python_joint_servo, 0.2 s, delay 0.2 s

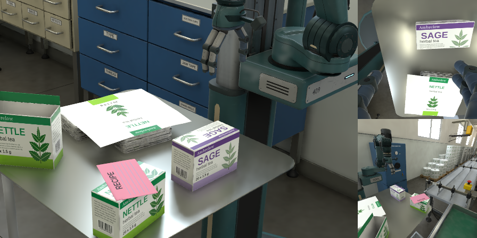R joints 27 78 6 96 0 78 -14, 113 -342 238, 0 0 -100, 0 -100 0, 90, tips 0 -52 122, 10 52 123, -10 52 123. Torso joints 681. Camera 870 -1244 666, -63 64 -43, 70 71 3
arm.servo_j([0.465, 1.363, 0.106, 1.674, 0.002, 1.359, -0.252])
arm.gripper.move(0.090)
arm.move_thumb(0.000, -0.052, 0.122)
arm.move_index(0.010, 0.052, 0.123)
arm.move_middle(-0.010, 0.052, 0.123)
torso.move(0.681)

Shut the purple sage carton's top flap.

finish()
